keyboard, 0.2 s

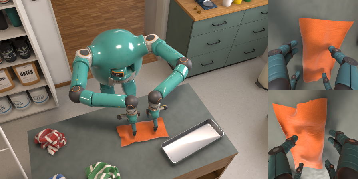R -21 1200 754, 0 100 1, -24 -1 97, 86, tips 0 -52 146, 12 51 147, -12 50 147. L 101 1200 783, 0 100 0, 24 0 -97, 85, tips 0 52 146, 12 -50 147, -12 -51 147. Base. Camera 2101, -1 76 66, 100 1 0

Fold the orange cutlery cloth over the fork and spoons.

R> f5 L> f5 s1
